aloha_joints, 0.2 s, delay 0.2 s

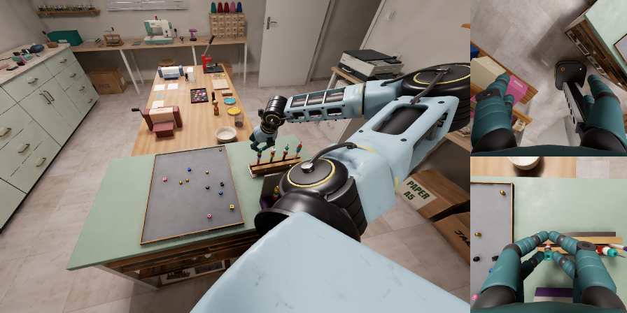R joints 55 122 -77 124 -105 51 -35, 319 -549 152, 29 -25 -93, -65 -76 0, 0, tips 19 -7 130, 19 7 130, -19 12 131, -19 -14 131. L joints 123 71 -96 109 -71 110 -49, 402 318 359, 0 0 -100, 0 -100 0, 112, tips 19 66 131, 19 -66 131, -19 -66 131, -19 66 131. Torso joints 739. Base. Head -54 46. Camera 99 -66 620, 40 -57 -72, -81 -58 0
[2.143, 1.231, -1.675, 1.903, -1.238, 1.917, -0.851, 1.00, 0.019, 0.066, 0.131, 0.019, -0.066, 0.131, -0.019, -0.066, 0.131, -0.019, 0.066, 0.131, 0.954, 2.122, -1.347, 2.169, -1.829, 0.885, -0.606, 0.00, 0.019, -0.007, 0.130, 0.019, 0.007, 0.130, -0.019, 0.012, 0.131, -0.019, -0.014, 0.131, 0.739, 0.000, 0.000, 0.000, -0.950, 0.801]

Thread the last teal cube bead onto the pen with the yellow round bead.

[2.142, 1.231, -1.675, 1.903, -1.238, 1.917, -0.851, 1.00, 0.019, 0.066, 0.131, 0.019, -0.066, 0.131, -0.019, -0.066, 0.131, -0.019, 0.066, 0.131, 0.959, 2.136, -1.327, 2.177, -1.806, 0.902, -0.621, 0.21, 0.019, -0.023, 0.131, 0.019, 0.022, 0.131, -0.019, 0.022, 0.131, -0.019, -0.023, 0.131, 0.739, 0.000, 0.000, 0.000, -0.949, 0.801]
